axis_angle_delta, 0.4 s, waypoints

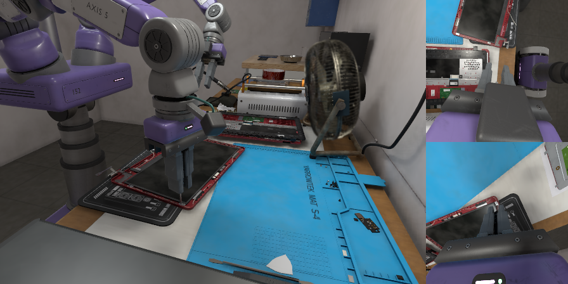R 596 -383 54, 1 0 -100, -37 -93 0, 10. L 501 20 146, -5 -57 -82, -100 9 0, 24. Camera 754 -728 298, -25 88 -41, 96 28 2

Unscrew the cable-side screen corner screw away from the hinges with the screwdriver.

right position: 0.0 0.0 0.4; rotation: 0.01 0.03 -1.00 3.4; gripper: 0.0
left position: 0.1 0.0 -0.1; rotation: -0.64 0.56 -0.52 0.1
